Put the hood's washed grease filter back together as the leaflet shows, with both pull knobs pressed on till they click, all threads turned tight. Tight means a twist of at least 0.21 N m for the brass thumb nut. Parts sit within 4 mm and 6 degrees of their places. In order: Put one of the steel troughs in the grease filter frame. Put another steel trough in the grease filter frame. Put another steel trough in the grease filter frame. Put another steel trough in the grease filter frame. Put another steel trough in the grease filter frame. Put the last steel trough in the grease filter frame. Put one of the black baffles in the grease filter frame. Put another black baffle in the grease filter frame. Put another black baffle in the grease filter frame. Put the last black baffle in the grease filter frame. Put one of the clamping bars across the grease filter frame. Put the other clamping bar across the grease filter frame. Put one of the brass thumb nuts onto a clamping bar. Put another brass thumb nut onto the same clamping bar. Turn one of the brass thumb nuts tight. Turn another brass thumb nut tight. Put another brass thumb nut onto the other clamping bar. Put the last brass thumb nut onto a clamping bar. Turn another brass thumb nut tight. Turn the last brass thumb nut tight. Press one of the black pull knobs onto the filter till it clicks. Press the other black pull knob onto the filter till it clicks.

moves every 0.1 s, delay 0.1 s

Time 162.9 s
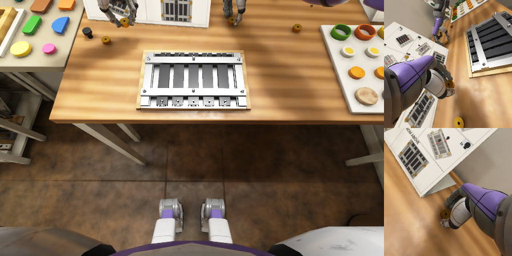C568 R536601389500600500462500593038t515521624i524573626m506573625r490540566e578531303 L453587367500600501408500460019t516471624i524438625m506436625r490457556e405524293 E500569

hold
hold
hold
Rt500505500i500494500m500496500 L500498500
L500496499500499500500
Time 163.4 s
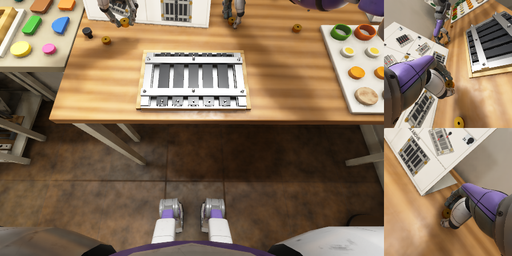C568 R536603389500600500462500593038t515521624i524573626m506573625r490540566e577532304 L453587367500600501408500460019t516471624i524438625m506436625r490457556e405524293 E500569

Rt500505500i500494500m500495500 L501494495500496500500
Rt500504500i500494500m500495500 L503494491499493500500
Rt500504500i500494500 L504496486500490500500
Rt500504500i500494500m500495500 L506499482500487500500t502483495i498508498m500508497e485486486
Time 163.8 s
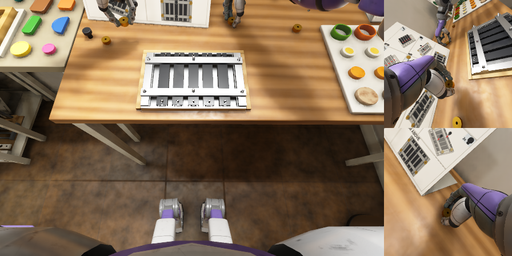C568 R536603389500600500462500593026t515526624i524566626m506567625r490540566e577532304 L454585365500600500411500455019t516471624i524438625m506436625r490457556e402522291 E500569

Rt500499500i500499500m500495500 L507500479500484500500t503482494e486481485
Rt500504499i499497499m500499499 L508500476500481500500
Rt501512497i499494498m500497498r500501498 L508500473499480499500t502482495i499509497
Rt501515496m500497498r500500497 L509500472499479499500t501483495e489490486
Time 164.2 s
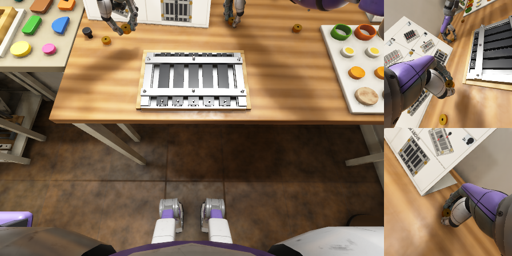C568 R536603389500600500462500593023t515526625i524563626m506564626r490540566e577532304 L456585357499600501424500435019t517471624i524437626m506436625r490457556e396514285 E500569

R500498500i499494498r500500497 L509500473499479500500e490498488
R500494500i499493498m500495498r500500497 L508500474500480500500e493500491
R500488501i499492498m500494498r500500497 L509499475500480500500
R500483500t502513497r500500497 L509500475499479500500
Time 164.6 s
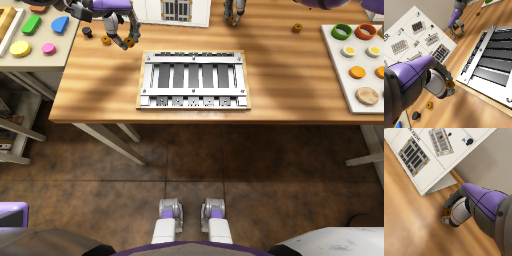C568 R536601389500600500462500593021t515529624i524563626m506565625r490540562e578531303 L460584344500600500447500415019t517471624i524437625m507436625r490457556e392511279 E500569

R500476497501498500500r500500497 L509500475500479500500
R500471494500494500500r500501497e512482495 L509499474500479500500
R500472488500487500500t502514496i498492497m500494498 L508500474500479500500
R499477481500481500500r500501498 L508500474500480500500
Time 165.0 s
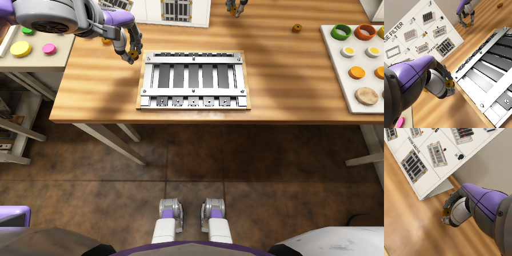C568 R536592388500600500459500591020t515528624i525563626m506565625r490541558e581526303 L464585333500600500476500403019t517471624i524437625m507436625r490457556e392513279 E500569

R500486474500475500500t502516496i498491497m500493498r500501499 L509500474500480500500
R501493471499471500500t502517495i498490497m499492497r500501499 L509500476500481500500t500483495e518499519
R501497469499469500500r500501499 L508503479499483500500
R500499468499468500500 L506506483499486500500
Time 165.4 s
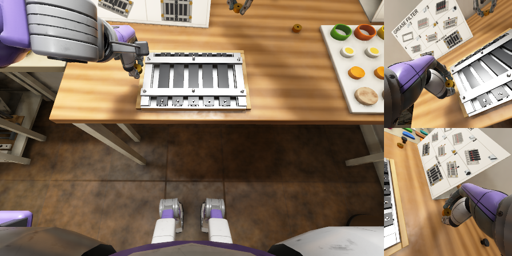C568 R536585378500600501430500571020t515528624i524562625m506565625r490542556e590525298 L468584322500600501506501400019t517471624i524437625m507436625r490457556e397515285 E500569

R500500467499467500500 L504509487499490500500
R500501467499467501500e506506495 L502511491499494500500
R500501467499467501500e504504497 L501509496
R500501467499468500500e502504498 L501506499500499501500
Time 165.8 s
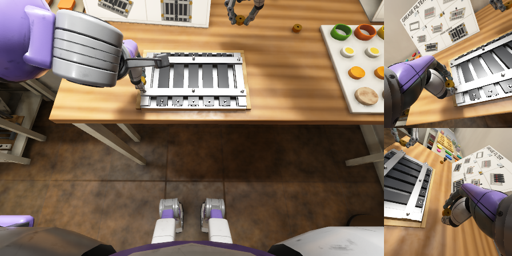C568 R536584363500600501405500530020t515529624i524562626m505564625r490543556e595529295 L469588316501600500522500402019t516471624i524438625m507436625r490457556e402517291 E500569

R500501467499468500500e500504499 L500503500
R500500467499467500500e498502501 L500501500
R500501467499468500500e498502502
R499501467499467500500e497502502
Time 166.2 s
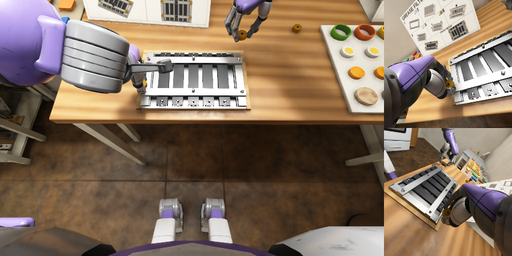C568 R536585349500600501402500482020t515529624i524562626m505564625r490543556e595530294 L470590315500600500523500403019t516471624i524438625m507436625r490457556e403518292 E500569

R500500467499467500500e496501503
R500500468499468499500e496500502
R500500467500467499500e497500502
R499501467500467500500e497500502
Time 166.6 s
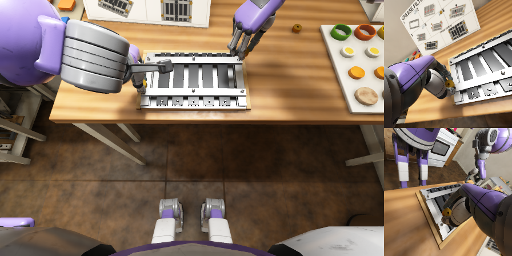C568 R536585335500600500422500438020t515529624i524562626m505564625r490543556e595530294 L470590315500600500523500403019t516471624i524438625m507436625r490457556e403518292 E500569

R500501468499469500500e497500503
R500501469499469499500e496500503
R500505474499474499500e496502502
R500509479499479500500
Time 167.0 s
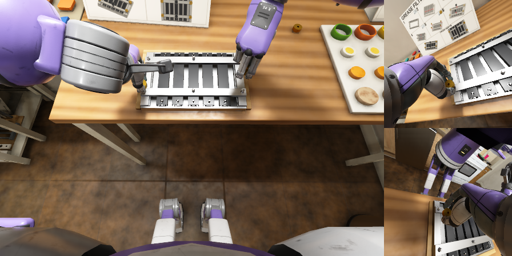C568 R536584321500600501460500409020t515529624i524562626m505564625r490543556e594530295 L470590315500600500523500403019t516471624i524438625m507436625r490457556e403518292 E500569

R500512487499487500500
R500511494
R500506499
R500502500500500500500
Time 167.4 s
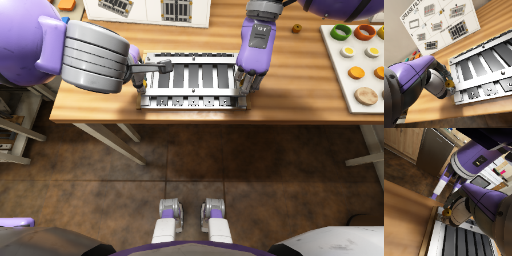C568 R536589315500600500479500402020t515529624i524562626m505564625r490543556e593532295 L470590315500600500523500403019t516471624i524438625m507436625r490457556e403518292 E500569

hold
hold
R502502501 L500502500
R503504501 L501505500
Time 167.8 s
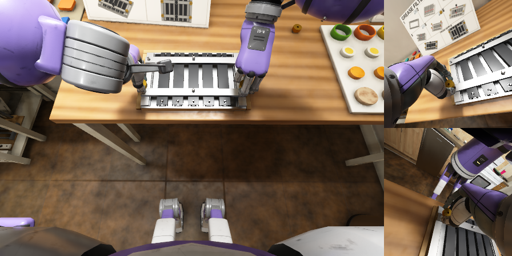C568 R536590315500600500480500402020t515529624i524562626m505564625r490543556e593533295 L470590315500600500523500403019t516471624i524438625m507436625r490457556e403518292 E500569

R502507500 L501507500
R501509500 L500508500
R500508500 L500507500
R499506500 L500506500
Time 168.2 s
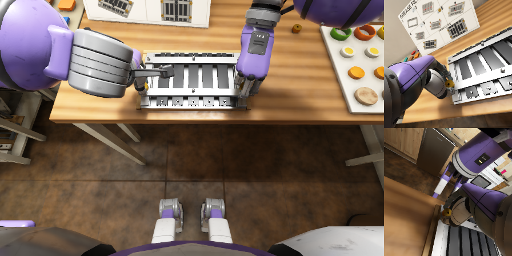C568 R537593315500600500479500402020t515529624i524562626m505564625r490543556e593534295 L470593315500600500523500403019t516471624i524438625m507436625r490457556e404520292 E500569

R500504500 L500504500
R500502500 L500503500
R500501500
hold
hold
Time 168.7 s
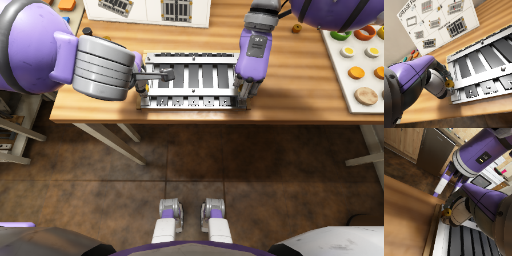C568 R536595315500600500479500402020t515528624i524562626m505564625r490543556e593535295 L470594316500600500523500403019t516471624i524438625m507436625r490457556e404522293 E500569

R500500500500515500500t502521493i498488496m500491496 L500501500500515500500t501478493i498510497m499510496e488494490
R500501500500531500500t503522493 L500501499500531500500t501477492i498511496m499511496
R500501499500541500500t503522493m500490496e527499479 L500500499500541500500
R500500499500546500500 L500501499499546500500e468495464
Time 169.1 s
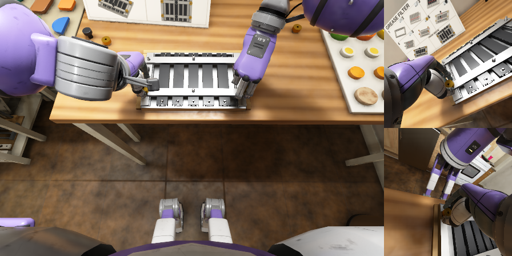C568 R536595315500600500451500413019t515529624i524562625m506564624r490543556e597535292 L470595315499600500493500400018t516470624i524438625m506436625r490457556e399520288 E500569

R500500500500548500500 L500501499499549499500
R500500500500547501500 L499501499500548499500
R500500500501536501500 L500500499500537499500
R500500500500526501500e514494483 L500500499500526499500
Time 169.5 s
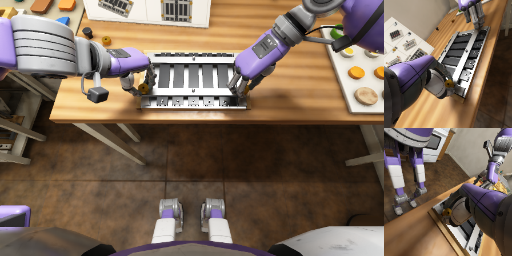C568 R536595314500600500407500464019t514530624i524562625m506565625r490543556e610534280 L470594315499600500431500428018t516470624i524437625m506436626r490457556e389515276 E500569

R500500501500522500500 L500501499500521499500e509476508
R500500501500521500500e504496493 L500501499499520500500e516470512
R500500500501520500500 L500500499499520501500e515475511
R500500500501519500500 L499500500500519500500e506494505
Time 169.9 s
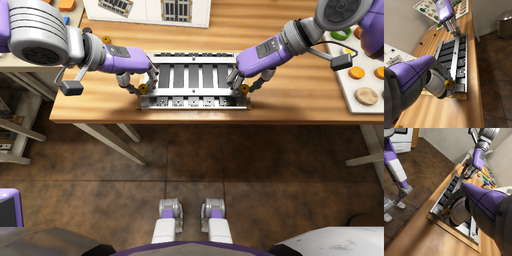C568 R536594314500600499400500497019t515529624i524561625m506564625r490543556e615532273 L470594315500600500411500454018t515470624i524438625m506436626r490457556e392505278 E500569

R500500500500518500500 L500501501500519500500e495515500
R500500501500518500500 L500501500500519500500
R500500500500519500500 L500500500500519500500e493526498
R500500500500521500500t503515496i498492498m500493498 L500500500500520500500e496527500
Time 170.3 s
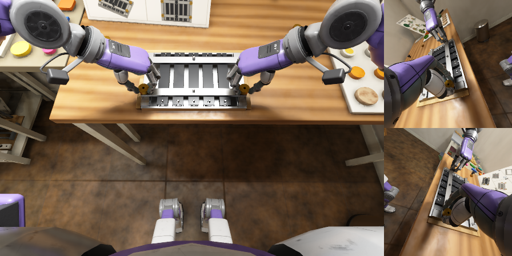C568 R536594314500600500403500525019t514530624i524561625m506565625r490543556e618531269 L470594315500600500402500481018t516470624i524438625m506436626r490457556e392508279 E500569

R500501500500527500500t503516495i498491497m500492497e505507489 L499500500500528500500
R500501500500535500500t504518494i498490496m500491496e503515489 L499501500500536500500
R501501500500541500500t503521493i498488496m500490496 L500500500500541500500
R501501500500543500500t504521493m500488496 L500500500500543500500
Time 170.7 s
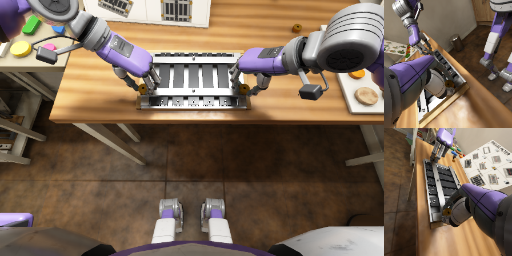C568 R535594314500600499424500565019t515530624i524562625m506565625r490543556e619534264 L470594315500600500404500527018t516470624i524438625m506436626r490457556e393517282 E500569

R500500500500545500500 L500500500500545500500
R500500501500547499500 L500500500500546501500e532503528
R500500501500549499500 L500500500500548501500
R501500500500549499500 L500500500500548501500e533499523
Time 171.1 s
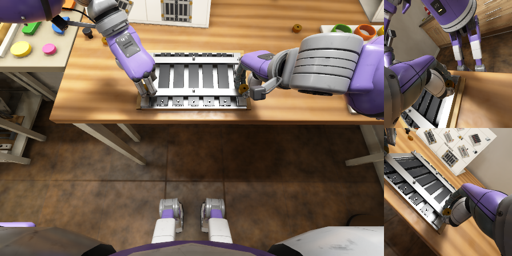C568 R535595315499600500483500599018t516530624i524562626m507565625r490543556e615541269 L470595315501600500443501582018t516470624i524438625m506436626r490457556e405521293 E500569

R501500500500547499500e462525534 L500500499501546501500
R500500500500541499500e463518530 L500500500501541501500
R500500499500530499500e473504524 L499500500500531501500
R500500499499515499500t501518494i498489496m499490496 L499500500500515501500
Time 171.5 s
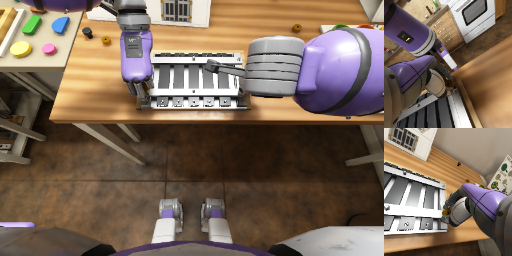C568 R535594315499600501546500589018t516530624i524562626m507565625r490543556e600552283 L470594315501600500504500600018t516470624i524438625m506436626r490457556e418521301 E500569

Rt501520494i498488496
Rt501521493m499489495
R500500499500500500500i497488496
hold
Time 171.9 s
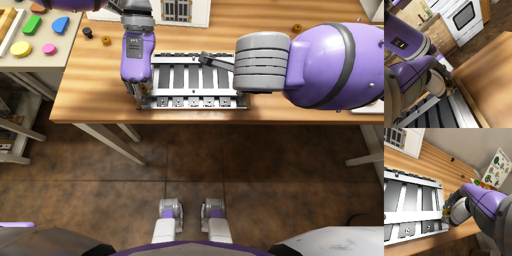C568 R535594315500600500554500584018t516530624i525561625m506564625r490543556e596551286 L470594315500600499512501599018t516470624i524438625m506436626r490457556e421520302 E500569

hold
Rt501512497i499493498m500494498e502495501 Lt501487496i499506498m500507497
Rt500501500i500499500m500499500 Lt500499500i500501500m500501500
R501500499499499500500t500499500i501501500m500501500e502492502 Lt500501500i500499500m500499500
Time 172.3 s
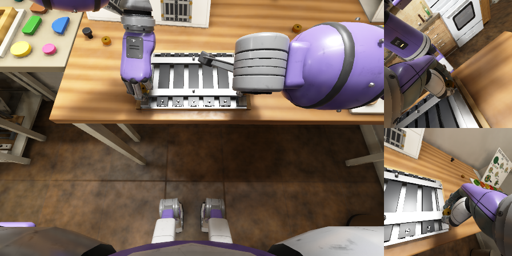C568 R535595315500600501554500584019t515529624i524562626m506565625r490543556e596551287 L470595315500600499512501599019t516471624i524438625m506436626r490457556e421520303 E500569

R500500499499496500500t500499500i500501500m500501500e505490502 L499500500501497500500t500501500i500498500m500498500
R500501499500482500500t500498500i500502500m500502500e516486493 L499500500501483500500t500501500i500498500m500498500
R500500499500467500500t500498500i500502500m500502500 L500500500500467500500t500502500i500497500m500498500
R500499498500457500500t500494499i500508499m500506499r500499503 L501500499500457500500t500505500i500494500m500494500r500501503e472501484
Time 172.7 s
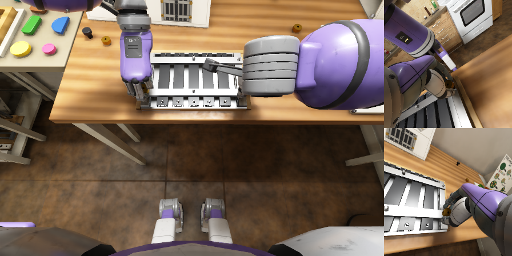C568 R535595315500600500538500593024t516527625i524565626m506567626r490543556e600546286 L469594315500600500494500600024t515473624i524435625m506433626r490457556e418520301 E500569

R500499498500450500500t499495500m500505500r500499505 L500500499500451500500t500504500m500494499r500501505
R500499498499448501500t499497500i499505500m500503500r500499506 L500499500500449499500m500497499r500501506e464498474
R501499499499447501500i499501500m500499500r500499506 L500499500500448499500r500501506
R501499500500452501500t500501500m500499500r500499505 L500499500500453499500r500501505e468495471
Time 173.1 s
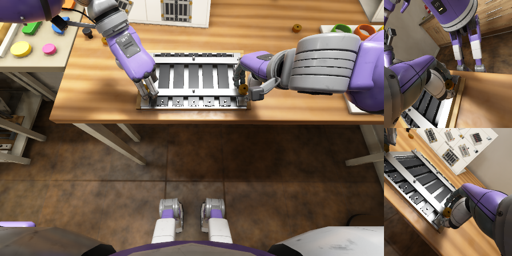C568 R535595314501600499465502593035t515522624i524572625m506572625r490541561e615537272 L469594315499600500428500569033t515477624i524430625m506428625r490458561e405521293 E500569

R501499500501457502500 L500500499500457499500
R501499501500458502500 L500499500500459500500r500501502
R501498502500460501500r500500501 L500499500500461500500e484488479
R500498502501461501500 L500500500501461500500
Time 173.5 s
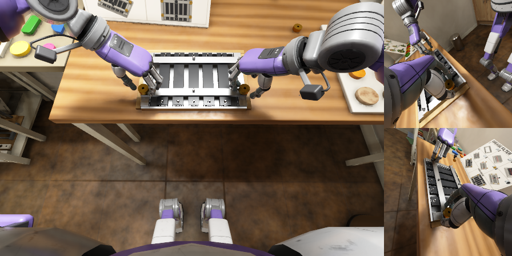C568 R536594314501600499415502552033t515523624i523571625m506571625r490541565e619530265 L469594315499600500401499511033t515477624i524430625m506428625r490460566e393518281 E500569

R500499501500465501500 L500500500501465500500
R500499500500468501500 L501500499500469499500e494496490
R500499500500471501500 L501499499500471499500e492509489
R499500501500470500500 L500500499500470500500
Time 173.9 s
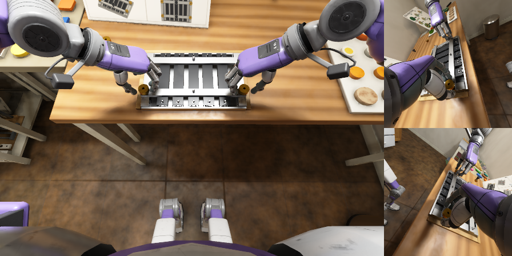C568 R536594314500600500400500503033t515523624i523571625m506571625r490541566e617530271 L470594315500600500408500461033t515477624i524430625m506428625r490460566e389513276 E500569

R500500501500468500500 L499500500500467500500
R500499501500465500500 L500500502500464500500
R500500501500462499500 L500500502500462500500
R500500501500456499500e472501531 L501499501501455500500e513515519
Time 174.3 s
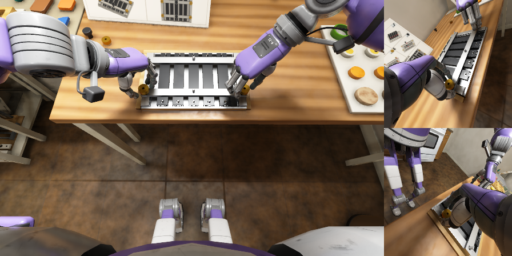C568 R536594314500600500411500455033t515523624i523571625m506571625r490541566e611532279 L470594315499600499438499421033t515477624i524430625m506428625r490460566e387520273 E500569

R500500501500450500500 L500499501501449500500
R500500502500449500500e465498531 L500500502501449500500e533514539
R500500501500450499500e465493528 L501500501500450501500
R500500501501455499500 L501499500500455501500
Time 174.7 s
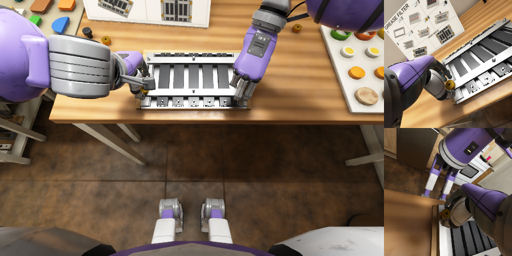C568 R536594314499600499465499406033t515523624i523571625m506571625r490541566e597532292 L470594315501600500508500400033t515477624i524430625m506428625r490460566e395527284 E500569

R500500501501465499500 L500500499500465501500
R500500500500481499500 L500501499500481501500
hold
hold
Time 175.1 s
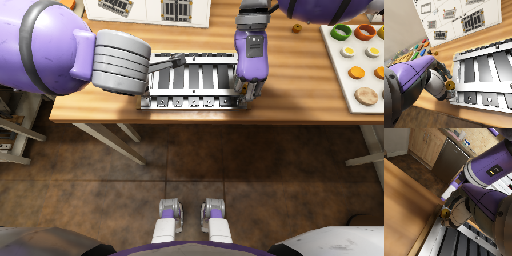C568 R536594315500600499506499400033t515523624i523571625m506571625r490541566e588531299 L470594315501600501548500412033t515477624i524430625m506428625r490460566e407532294 E500569

Rt500501500i500499500m500498500 Lt500498500i499501500m501501500
Rt500505500i500496500m500495500 Lt500495500i499505500m501504500
Lm500504500
Rt500505500i500496500m500495500 Lt500496500i500504500m500505500
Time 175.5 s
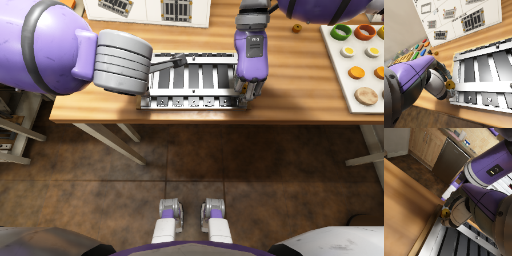C568 R536594315500600500506500400028t515525624i523569625m506568625r490541566e588531299 L470594315500600500548500412028t515475624i523433625m507431625r490460566e408532294 E500569

Rt500499500i500496500m500495500 Lt500501500i500504500m500505500
Rt500499500i500496500m500495500 Li500504500m500504500
Ri500496500m500495500 Li500505500m500505500
Ri500495500m500500499 Li500499500m500505500
